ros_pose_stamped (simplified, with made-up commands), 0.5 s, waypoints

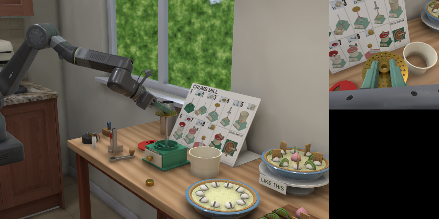R 587 -622 1091, 77 -29 -56, -35 -93 0, 20. Base. Camera -342 -1798 1500, 60 76 -26, 79 -62 0
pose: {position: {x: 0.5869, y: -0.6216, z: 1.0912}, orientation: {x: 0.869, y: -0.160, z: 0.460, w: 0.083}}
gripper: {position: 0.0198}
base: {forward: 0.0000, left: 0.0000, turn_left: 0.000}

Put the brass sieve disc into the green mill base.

pose: {position: {x: 0.5858, y: -0.6230, z: 1.0168}, orientation: {x: 0.869, y: -0.160, z: 0.461, w: 0.084}}
gripper: {position: 0.0004}
base: {forward: 0.0000, left: 0.0001, turn_left: 0.000}
